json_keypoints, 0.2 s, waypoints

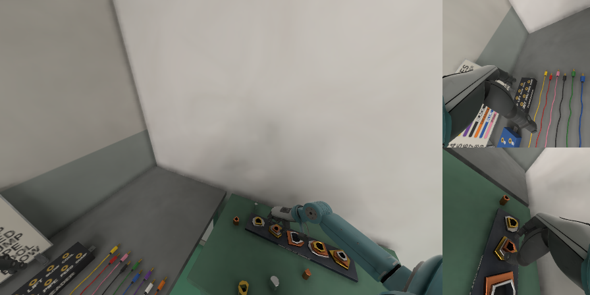R 363 -429 53, 1 -1 -100, 96 30 0, 23, tips 15 20 124, 15 73 126, 7 43 72. L 409 341 257, 0 0 -100, -100 0 0, 96, tips 15 12 123, 21 -106 124, 4 -106 125. Base. Head -25 30. Camera 108 -38 689, 79 -37 -50, -42 -91 0
{"right": {"points": [362.2, -428.3, 173.4, 342.6, -435.6, 53.3, 383.5, -422.9, 53.5], "thumb": [14.9, 20.4, 124.3], "index": [15.0, 73.5, 125.7], "middle": [6.5, 43.0, 71.9]}, "left": {"points": [408.5, 341.2, 376.9, 350.5, 341.2, 256.9, 466.5, 341.2, 256.9], "thumb": [15.2, 12.0, 123.1], "index": [21.2, -105.7, 124.2], "middle": [4.1, -106.2, 125.3]}, "base": [0.0, 0.0, 0.000], "head": [-0.435, 0.523]}

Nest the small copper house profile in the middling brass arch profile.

{"right": {"points": [366.6, -422.5, 185.2, 345.7, -428.7, 65.1, 389.1, -418.4, 65.3], "thumb": [15.0, 19.2, 124.3], "index": [15.0, 74.6, 125.7], "middle": [6.5, 43.6, 73.4]}, "base": [-0.1, 0.1, 0.000], "head": [-0.433, 0.525]}
